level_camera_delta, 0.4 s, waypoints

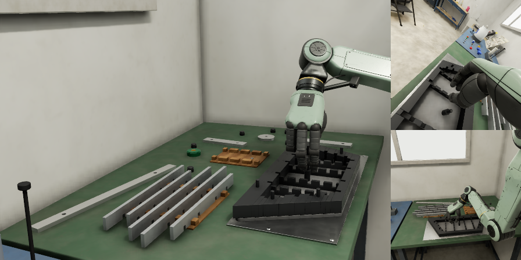R 253 340 988, -1 100 -1, -42 -1 -91, 16, tips 20 38 149, 31 73 150, 8 74 150, -14 48 78. Base. Camera 417, -1 25 97, 100 4 0

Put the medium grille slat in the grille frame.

R500389500500500500500t500500500i500500500m500501500r500500502 B500500500
